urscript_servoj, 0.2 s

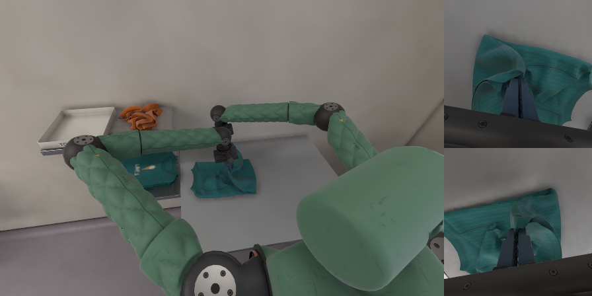R joints 96 7 -106 75 -86 87 67, 854 123 191, 1 -20 -98, 0 -98 20, 4. L joints 100 47 -109 119 93 -66 70, 665 130 193, 0 -19 -98, -1 98 -19, 2. Torso joints 737. Base. Camera -29 252 966, 73 -9 -67, -11 -99 2
servoj([1.6702, 0.1192, -1.8436, 1.3088, -1.4990, 1.5199, 1.1715]) # right
rq_move(246) # right
servoj([1.7431, 0.8206, -1.9042, 2.0836, 1.6314, -1.1492, 1.2279]) # left
rq_move(249) # left
set_torso([0.737])
set_base([0.000, 0.000, 0.0000])

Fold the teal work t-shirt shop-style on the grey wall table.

servoj([1.6465, 0.0703, -1.8573, 1.2608, -1.5102, 1.5191, 1.1758]) # right
rq_move(253) # right
servoj([1.7245, 0.8594, -1.9284, 2.0843, 1.6075, -1.1137, 1.1896]) # left
rq_move(252) # left
set_torso([0.738])
set_base([0.000, 0.000, -0.0003])
